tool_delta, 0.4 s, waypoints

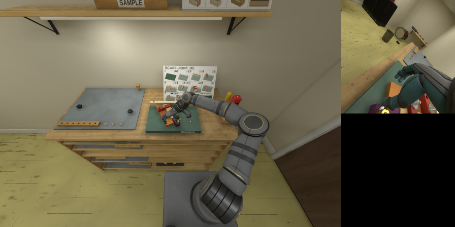R -2 597 453, 0 100 0, -100 0 -7, 51, tips 15 4 104, 20 68 105, 5 68 105. Base. Head 0 49. Camera 1544, 0 75 66, 100 0 0

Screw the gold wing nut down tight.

R472471501500499506492t498509500i500499500m500499500 B500500500
